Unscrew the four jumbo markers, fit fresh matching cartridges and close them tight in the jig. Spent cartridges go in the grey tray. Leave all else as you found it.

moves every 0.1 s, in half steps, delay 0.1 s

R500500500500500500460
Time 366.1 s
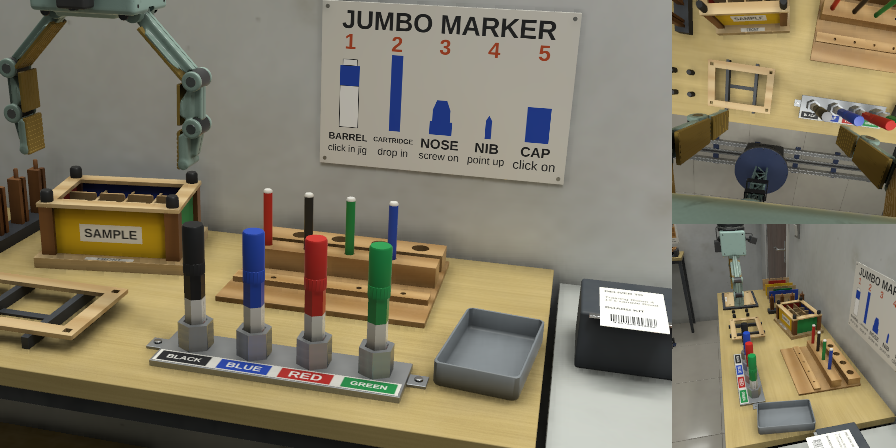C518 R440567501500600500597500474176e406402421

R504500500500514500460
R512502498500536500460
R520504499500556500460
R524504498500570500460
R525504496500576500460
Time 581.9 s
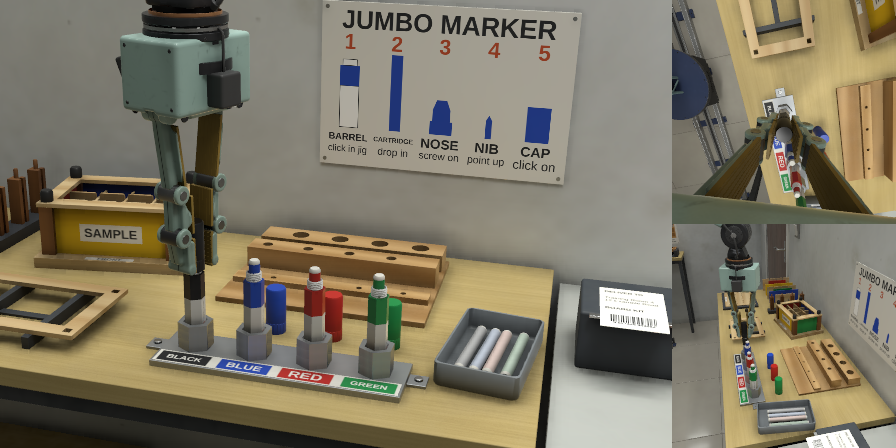C518 R463591498500600500562500578023e424417432

R500500500500580500500
R500500500501582502500
R500500500501582502500
R500500500500580500500
R498500501500580500500
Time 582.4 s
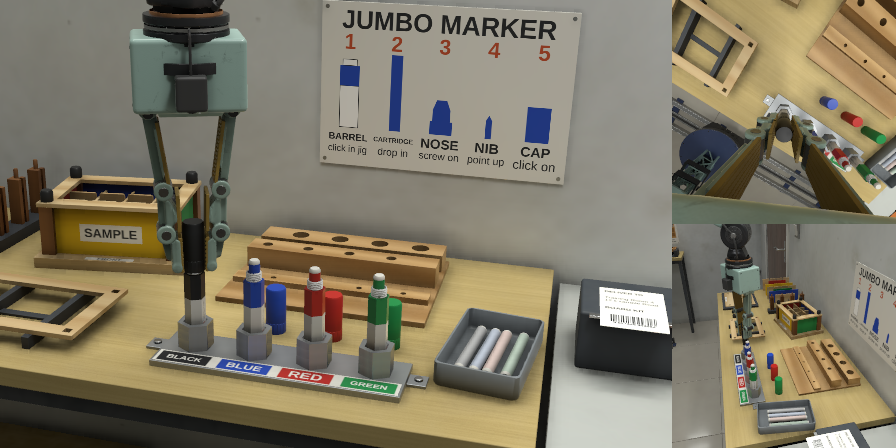C518 R463591498500600500599500513023e425417432

R498500501500580500500
R500500500501580502500
R500500500501580502500
R500502500501580502500
R500502500500580500500
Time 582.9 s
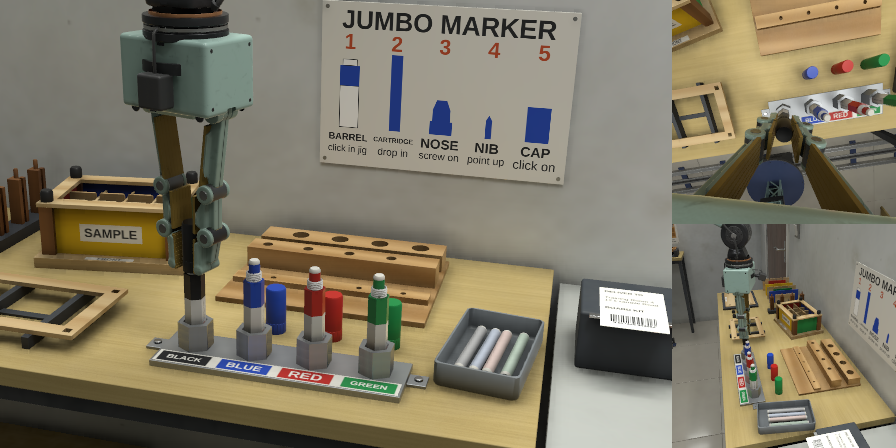C518 R463591498500600500580500440023e424417432

R500502500500580500500
R498502501501580502500
R500502500501580502500
R500502500500582500500
R500502500500580500500
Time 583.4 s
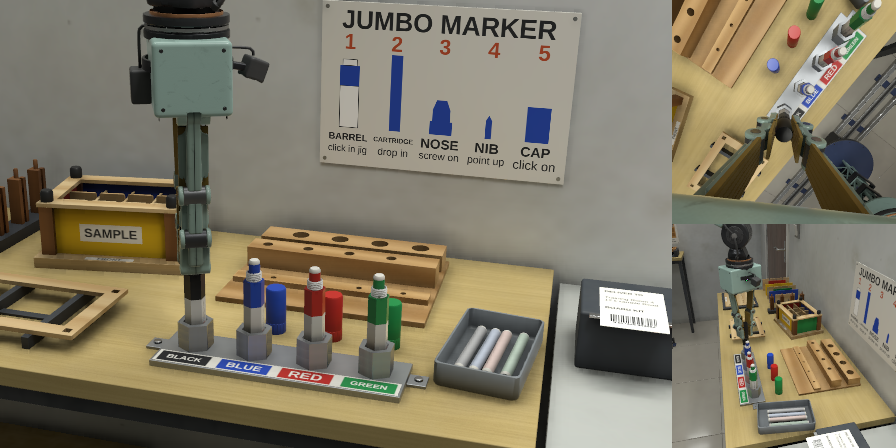C518 R463592498500600500515500401023e425417432

R498502501502580499500
R500502500502580499500
R500502500501580502500
R501502502501580502500
R500502500500580500500
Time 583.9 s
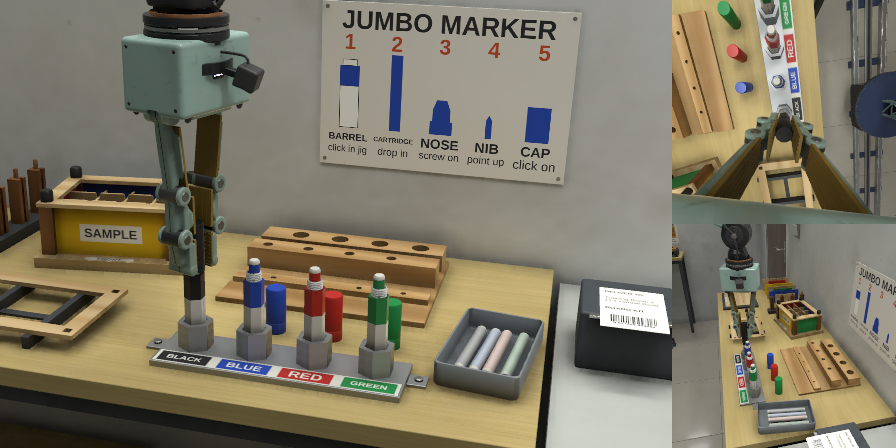C518 R463592498500600500442500419023e425417432

R498502501500580500500
R500502500500582500500
R500502500502580499500
R500502500500580500500
R500502500500582500500
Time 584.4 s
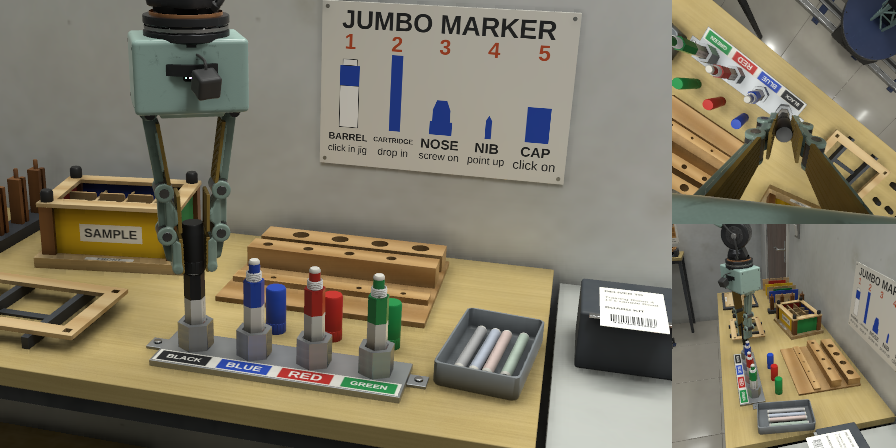C518 R463592498500600500402500482023e425417432

R501502502500580500500
R500502500502554499500
R500502500500522500500
hold
R500502500500500500500
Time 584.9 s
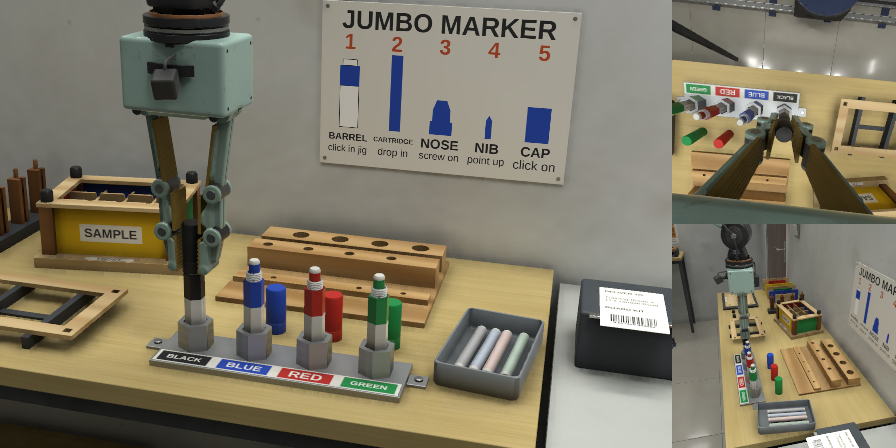C518 R463592498500600500405500530023e425417432

R500502500500500500510
hold
hold
hold
R500498500502498499500
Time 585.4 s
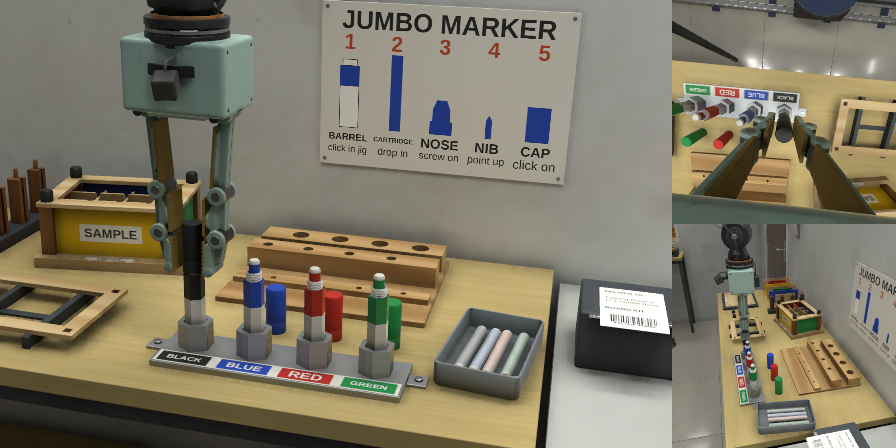C518 R463592498500600500405500530034e425417432

R500500500500474500500
R500500500500442500500
R501500502500424500500
R500498500500420500500
R500500500500420500500
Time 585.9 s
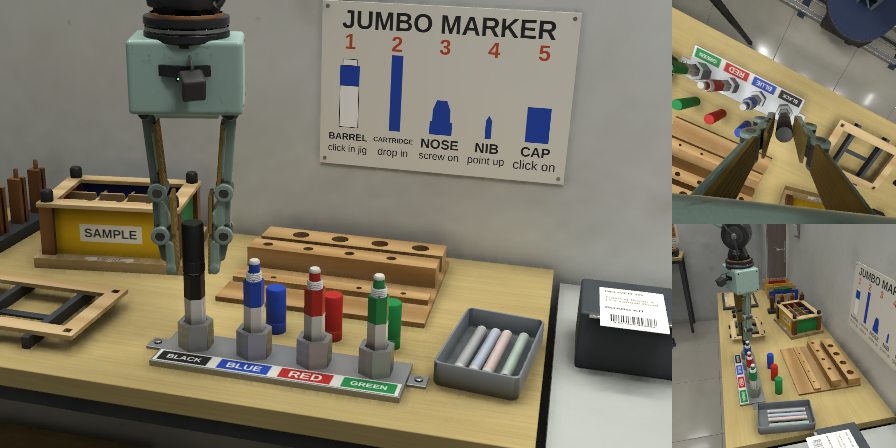C518 R463592498500600500401500486034e425417432

R500502500500420500500
R500500500500420500500
R500500500500418500500
R500500500500420500500
R500500500500420500500
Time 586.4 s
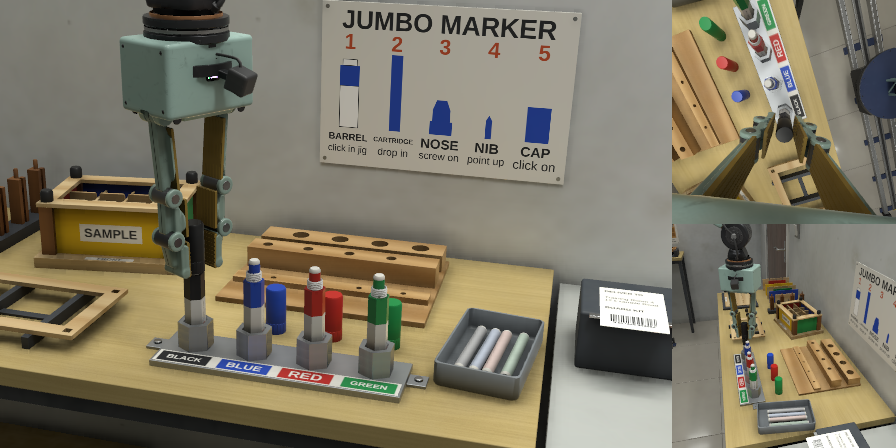C518 R463592498500600500439500421034e425417432

R500500500500420500500
R500500500500420500500
R500500500500420500500
R500500500500418500500
R500500500500418500500
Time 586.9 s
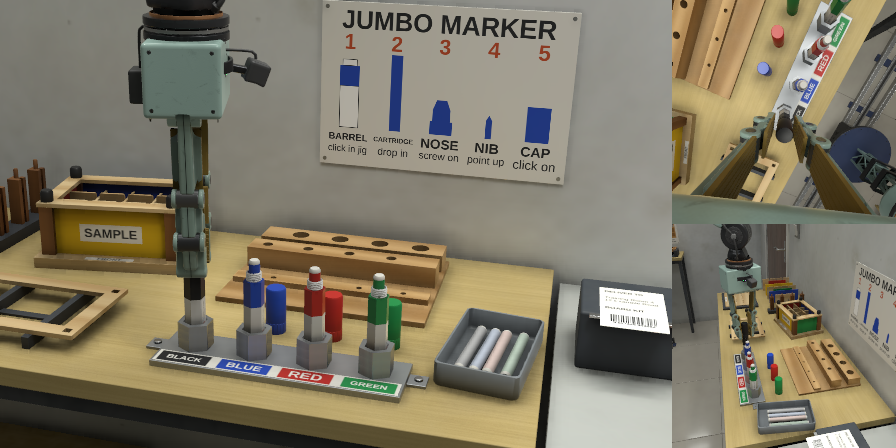C518 R463592498500600500511500401034e425417432

R500500500500420500500
R500500500500420500500
R500500500500420500500
R500500500500420500500
R500500500500420500500
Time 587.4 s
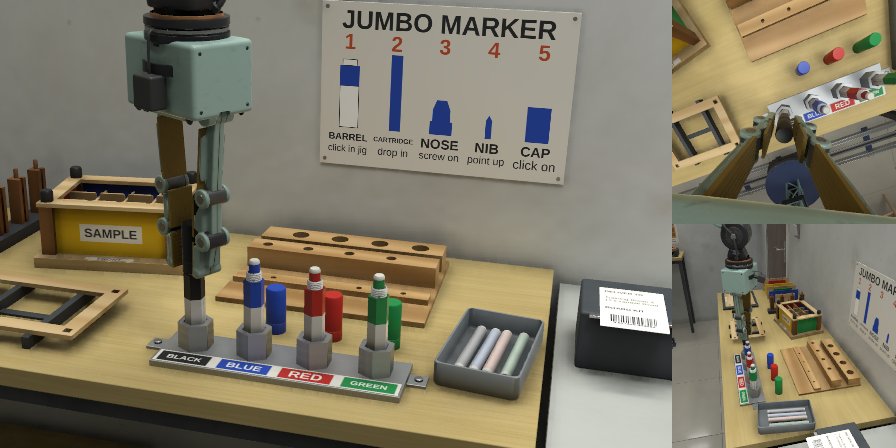C518 R463592498500600500577500436034e425417432

R500500500500420500500
R500500500499420498500
R500500500499420498500
R500498500500420500500
R500498500500420500500
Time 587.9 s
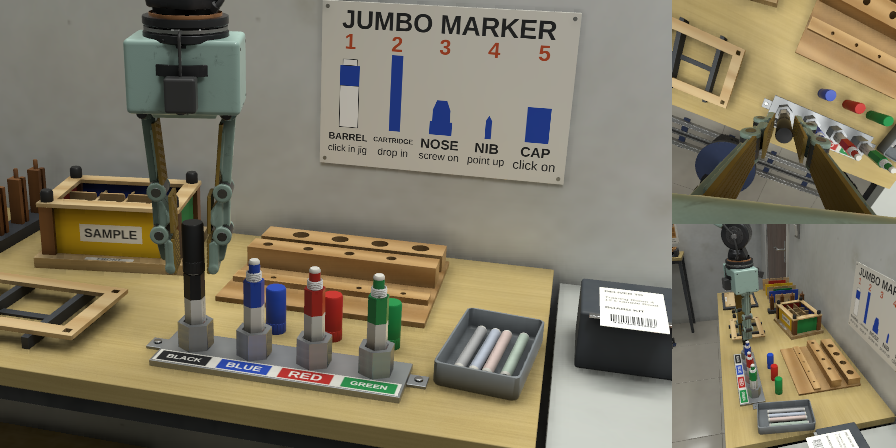C518 R463592498500600500600500508034e425417432

R500500500500420500500
R500502500500420500500
R500500500500420500500
R500500500500420500500
R500500500500418500500
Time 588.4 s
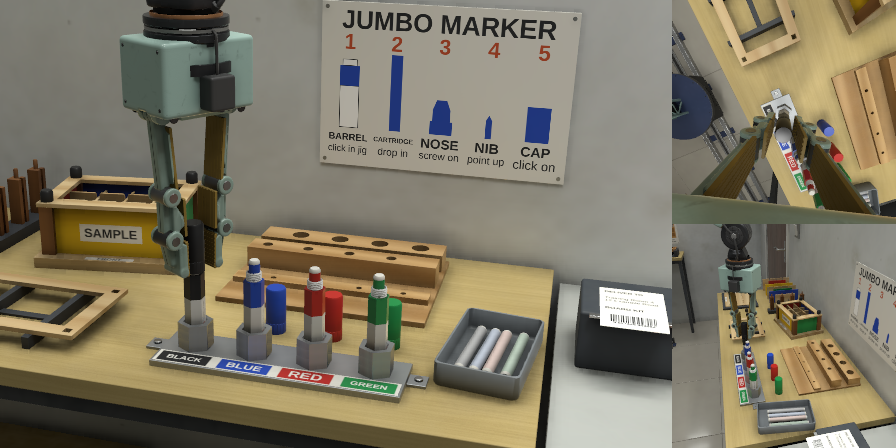C518 R463592498500600500566500576034e425417432

R500500500500420500500
R500498500500420500500
R500500500500420500500
R500500500500420500500
R500500500500420500500
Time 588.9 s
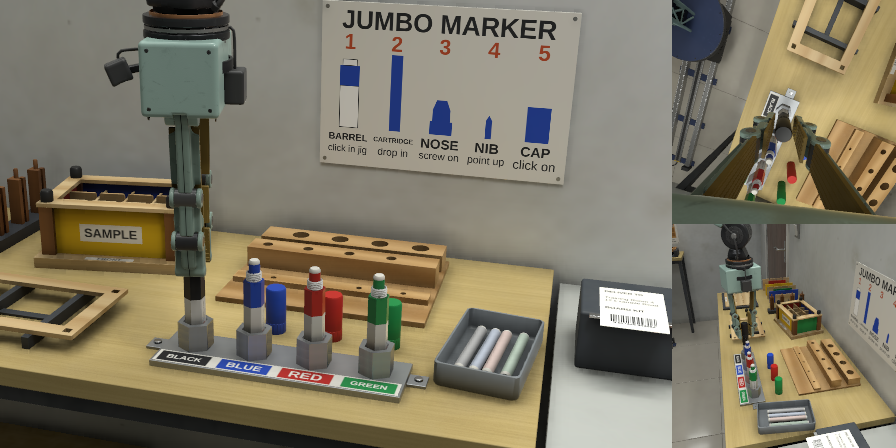C518 R463592498500600500494500600034e425417432

R500500500500420500500
R500500500500420500500
R500500500500424500500
R500500500500450500500
R500500500500482500500
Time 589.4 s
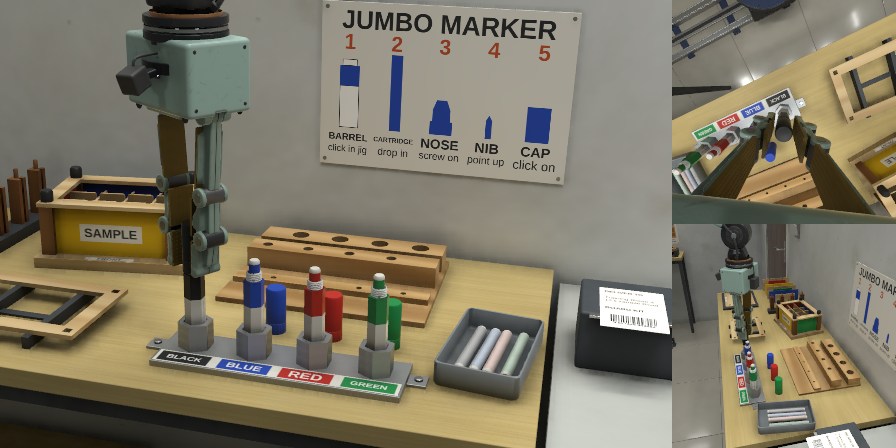C518 R463592498500600500429500570034e425417432

hold
hold
R500502500500500500466
hold
R500500500
hold
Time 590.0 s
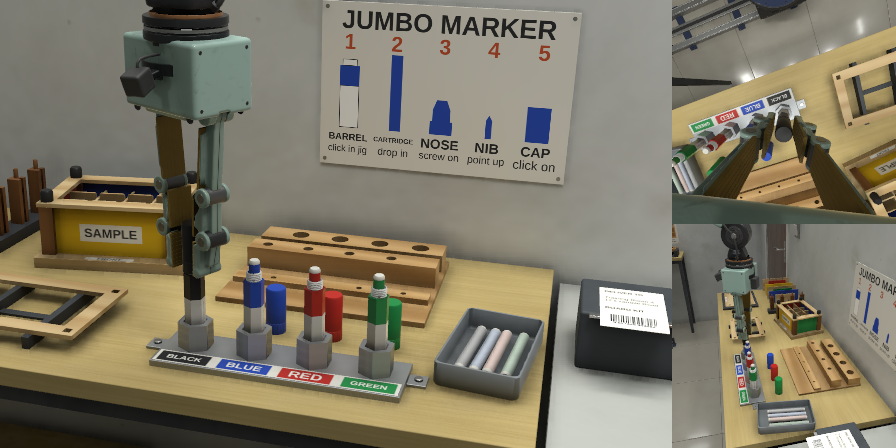C518 R463592498500600500426500568030e425417432

hold
hold
R500498500500504500500
R500500500500532500500
R500500500500564500500
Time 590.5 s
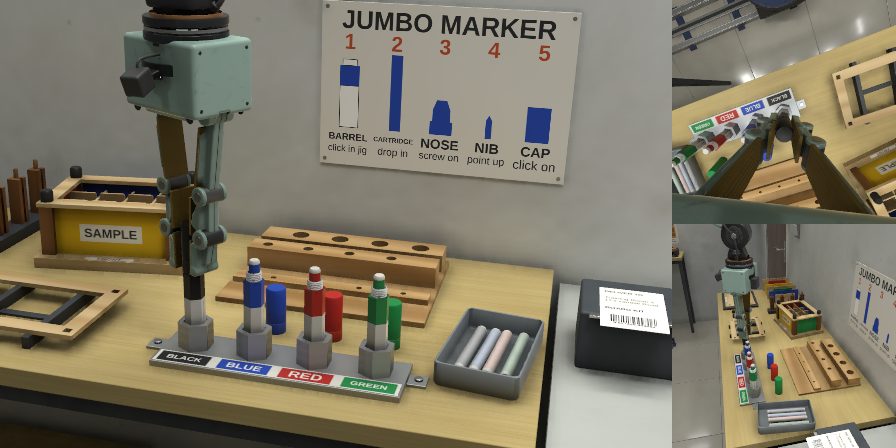C518 R463592498500600500427500569023e425417432

R500500500500578500500
R500500500500580500500
R500500500500580500500
R500500500500580500500
R500500500500580500500
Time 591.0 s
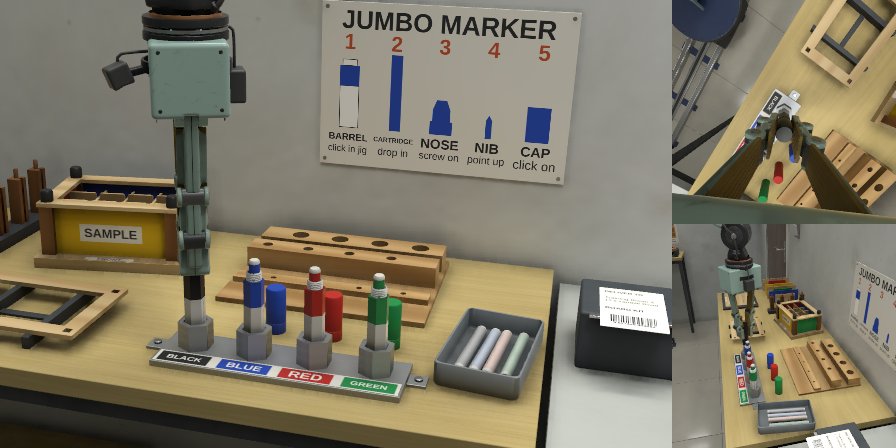C518 R463592498500600500488500599023e425417432

R500500500501580502500
R500500500501582502500
R500500500500582500500
R498500501500580500500
R498500501500580500500
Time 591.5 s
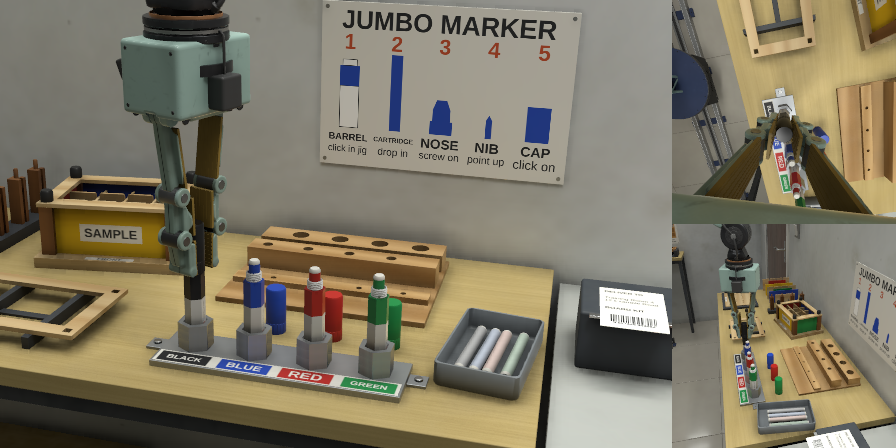C518 R463592498500600500561500579023e425417432

R500500500501580502500
R500500500501580502500
R500500500501580502500
R498500501501582502500
R498500501501580502500
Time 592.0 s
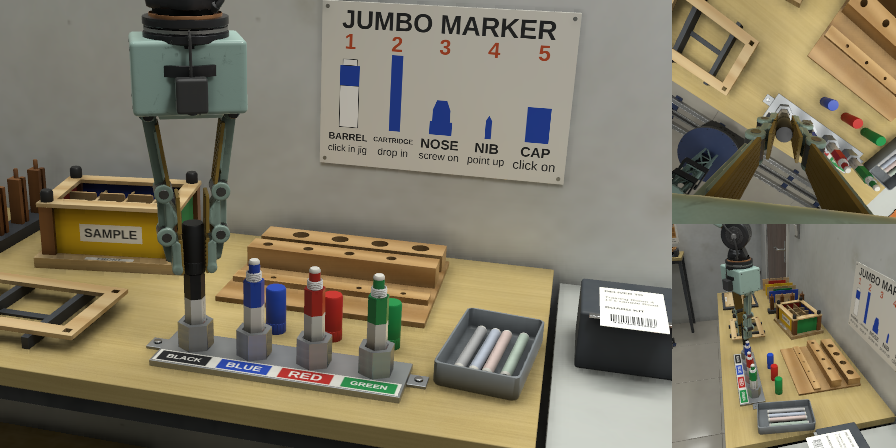C518 R463592498500600500599500514023e425417432

R500500500501580502500
R500500500501580502500
R500500500501580502500
R499500503501580502500
R498500501500580500500
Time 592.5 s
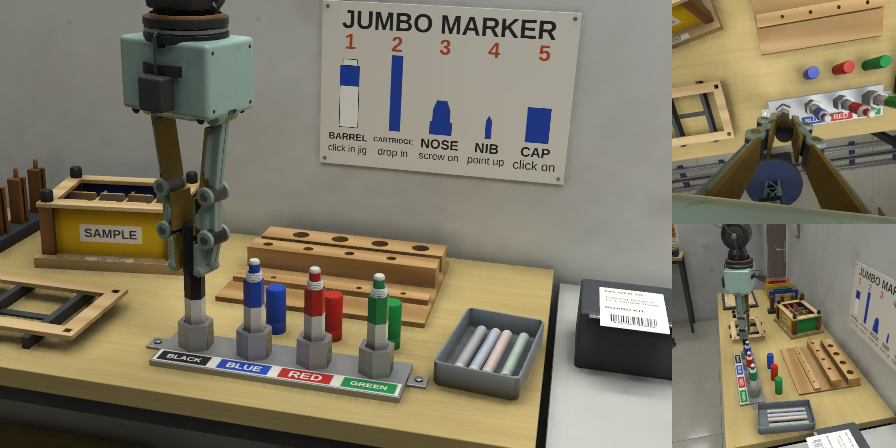C518 R463592498500600500581500441023e425417432

R500500500502580499500
R500500500503580501500
R501500502501580502500
R501500502500580500500
R500500500502582499500
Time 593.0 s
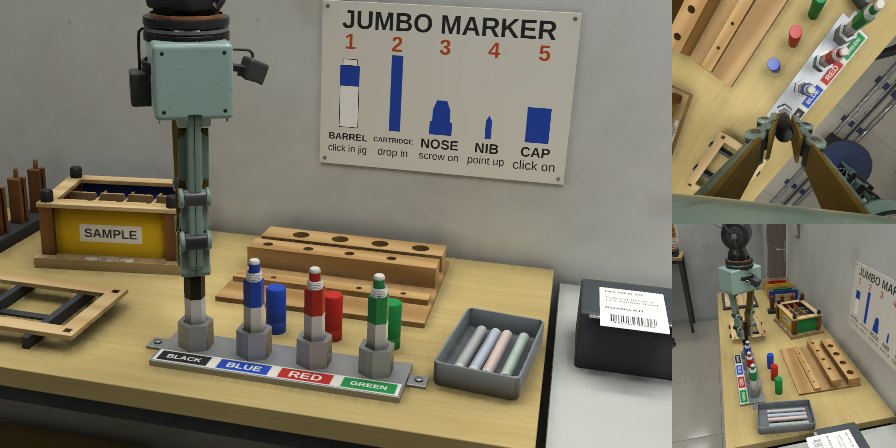C518 R463592498500600499517499401023e425417432

R500500500502580499500
R500500500502580499500
R501500502500580500500
R500500500500580500500
R500500500502580499500
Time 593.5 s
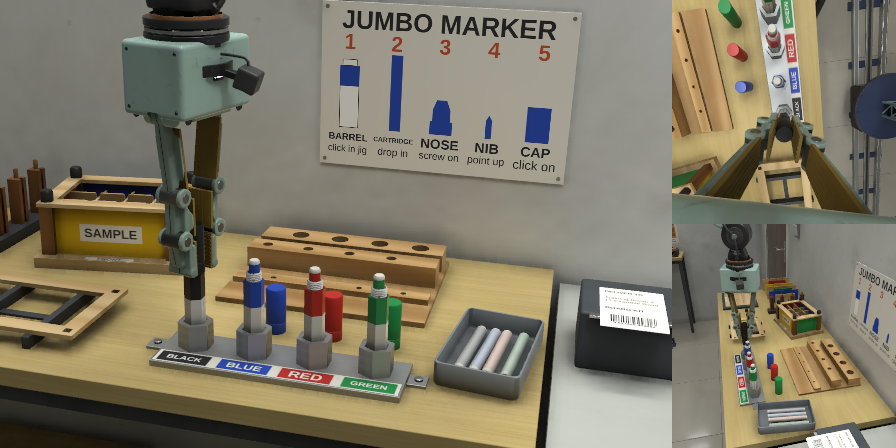C518 R463592498500600499443500418023e425417432

R500500500502580499500
R500500500500580500500
R501500502500580500500
R500500500500580500500
R500502500500580500500
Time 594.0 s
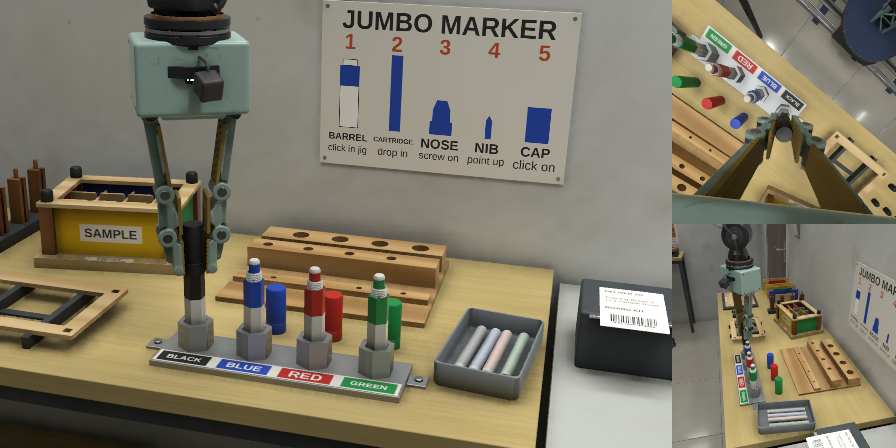C518 R463592498500600500402500480023e425417432

R500502500500574500500
R500502500500544500500
hold
hold
R500500500500500500510
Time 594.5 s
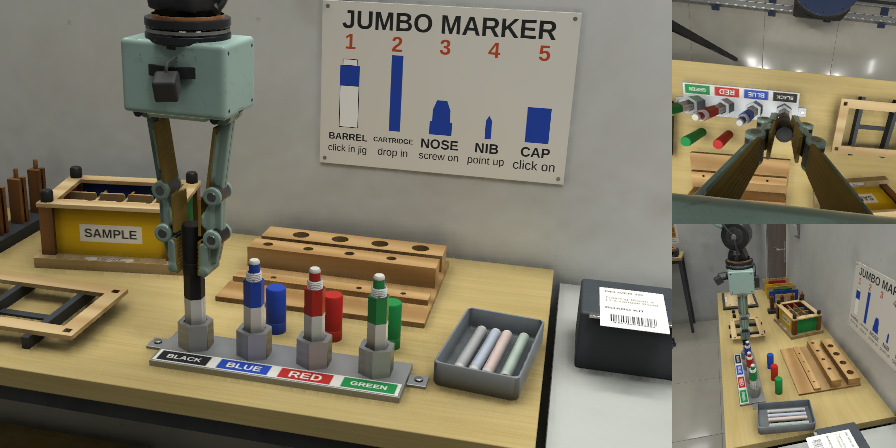C518 R463592498500600500405500530023e425417432

hold
hold
hold
hold
R500500500500480500500
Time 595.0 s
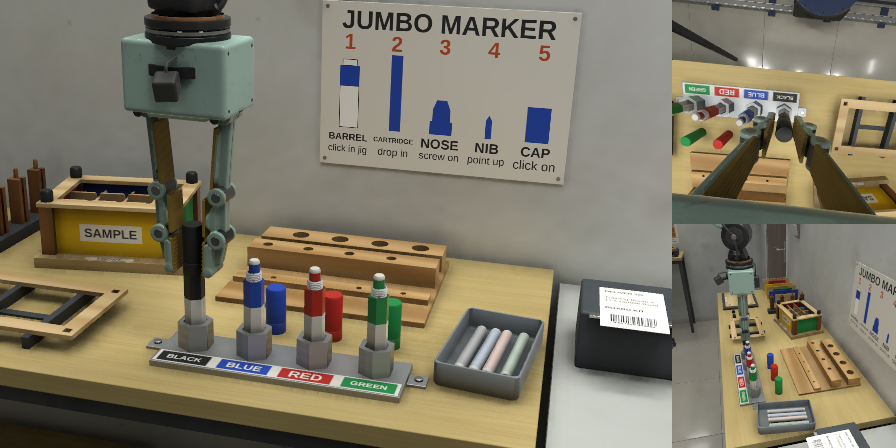C518 R463592498500600500405500530033e425417432

R500500500500448500500
R500500500500428500500
R500500500500424500500
R500500500500424500500
R500500500500424500500
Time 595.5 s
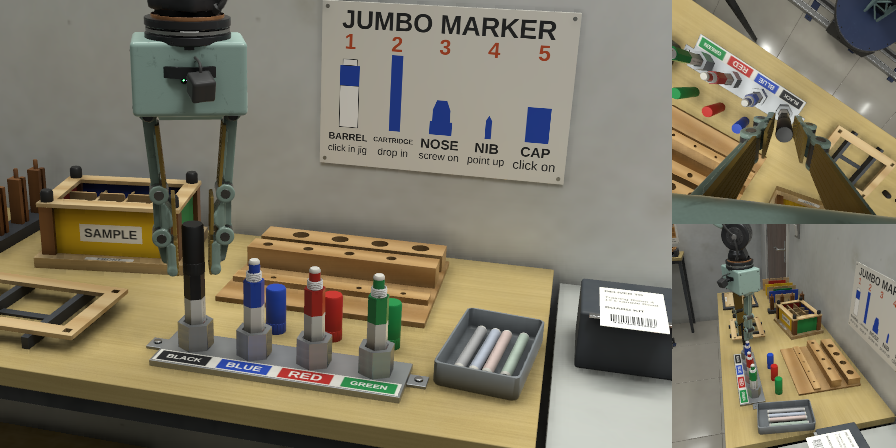C518 R463592498500600500403500476033e425417432

R500500500500424500500
R500500500500424500500
R500500500500424500500
R500500500500424500500
R500500500500424500500
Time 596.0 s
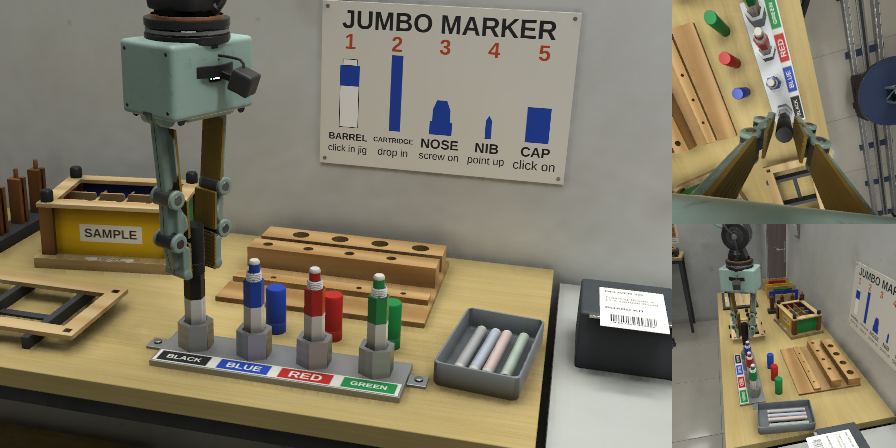C518 R463592498500600500444500417033e425417432

R500500500500424500500
R500500500500424500500
R500500500500424500500
R500498500500424500500
R500498500500424500500
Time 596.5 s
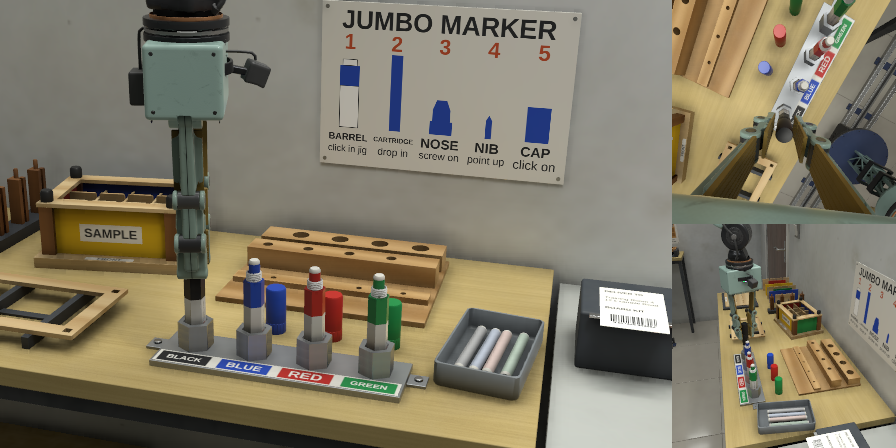C518 R463592498500600500513500401033e425417432

R500500500500424500500
R500502500500424500500
R500500500500444500500
R500500500500476500500
hold
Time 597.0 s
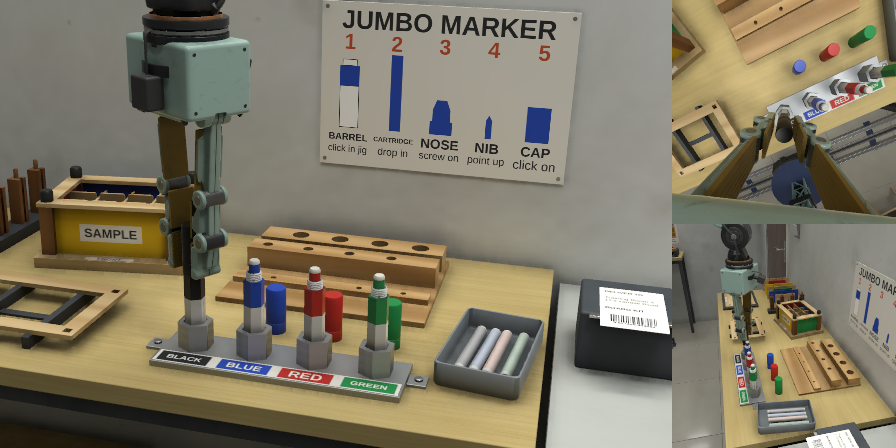C518 R463592498500600500568500427033e425417432

hold
R500500500500500500467
hold
hold
hold
hold
